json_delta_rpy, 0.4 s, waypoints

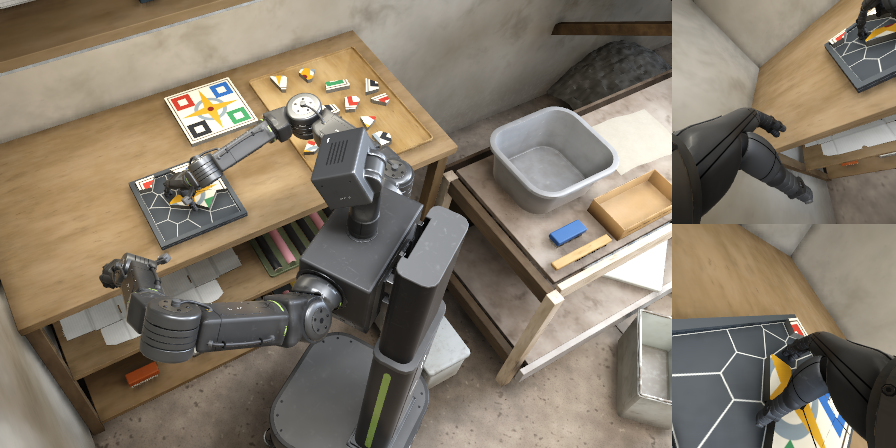R 609 -48 29, 0 -1 -100, 100 -4 0, 78, tips 13 -6 105, 20 85 105, 6 84 105, -8 34 52, -18 34 48. L 519 270 110, 0 -1 -100, -98 18 0, 79, tips 13 7 104, 20 -85 106, 5 -85 105, -8 -34 55, -18 -33 50. Base. Camera -242 790 1492, 25 -54 -80, -87 -48 6

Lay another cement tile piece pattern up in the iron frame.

{"right": {"position": {"x": -0.3, "y": 0.5, "z": 4.3}, "thumb": {"thumb_x": 0.1, "thumb_y": 0.2, "thumb_z": 0.2}, "index": {"index_x": -0.1, "index_y": -0.1, "index_z": 0.1}, "middle": {"middle_x": 0.0, "middle_y": 0.3, "middle_z": 0.0}, "ring": {"ring_x": 0.0, "ring_y": 0.1, "ring_z": 3.2}, "little": {"little_x": 0.7, "little_y": -0.8, "little_z": 2.5}}, "left": {"position": {"x": 0.1, "y": 0.0, "z": -0.1}, "rotation": {"roll": 0.1, "pitch": 0.0, "yaw": 0.0}, "thumb": {"thumb_x": -0.2, "thumb_y": 0.5, "thumb_z": -0.1}, "index": {"index_x": -0.1, "index_y": 0.9, "index_z": 0.0}, "middle": {"middle_x": 0.0, "middle_y": 0.2, "middle_z": 0.1}, "ring": {"ring_x": 0.0, "ring_y": 0.0, "ring_z": 0.4}, "little": {"little_x": -0.7, "little_y": -0.1, "little_z": -0.7}}}
